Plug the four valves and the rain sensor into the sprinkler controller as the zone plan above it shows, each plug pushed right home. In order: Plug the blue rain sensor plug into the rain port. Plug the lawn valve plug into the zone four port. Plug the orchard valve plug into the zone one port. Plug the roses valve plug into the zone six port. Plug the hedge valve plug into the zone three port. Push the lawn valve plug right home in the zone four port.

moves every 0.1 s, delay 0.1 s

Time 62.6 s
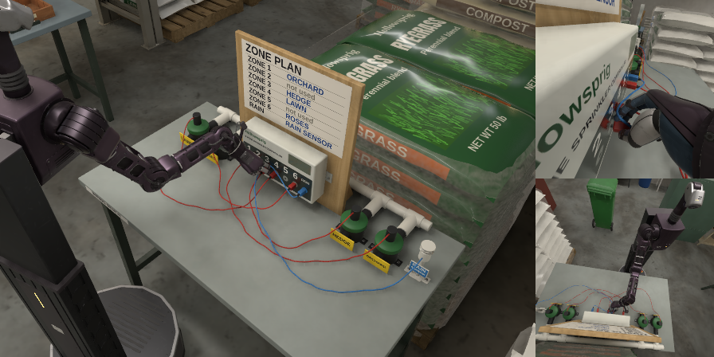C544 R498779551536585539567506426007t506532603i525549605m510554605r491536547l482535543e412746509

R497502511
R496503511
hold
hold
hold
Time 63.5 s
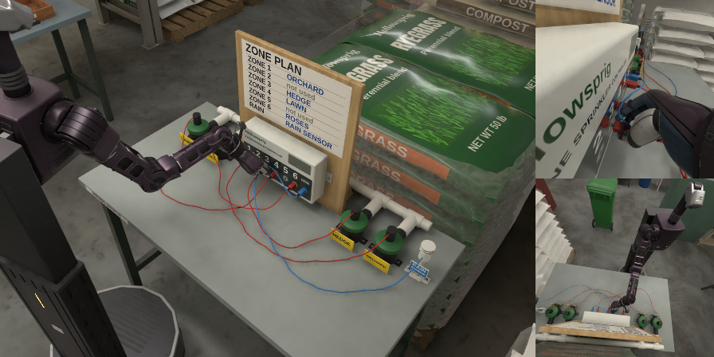C544 R497779551536585540568506427012t508529604i521553606m505554605r492535549l482534545e412747508

R500501499501497500500t505490501i499505499m500504500r500499506
R500501497501495499500i499504499m500504500l500500503
R499502495501494499500t500497500m500502500r500500502
R498502495501493499500i499500500m500501500
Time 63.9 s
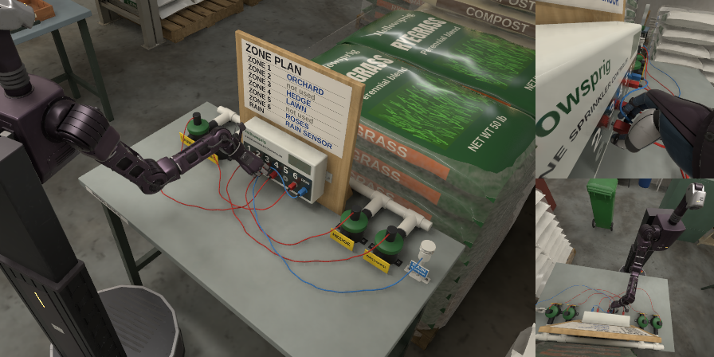C544 R497780551534584543572506431026t513520605i520559605m505558605r492534555l482533550e411748506

R498502495501493499500t500501500m500500501
R499501496502494498500
R499501497
Rm500501500
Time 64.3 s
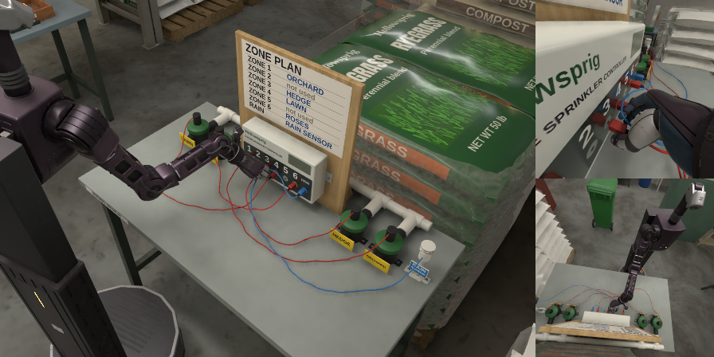C544 R497781549532582547577506436024t513521605i519558605m505557606r492534555l482533550e411750502

hold
hold
R498500501500503499500m500502500
R498501502501505499500
hold
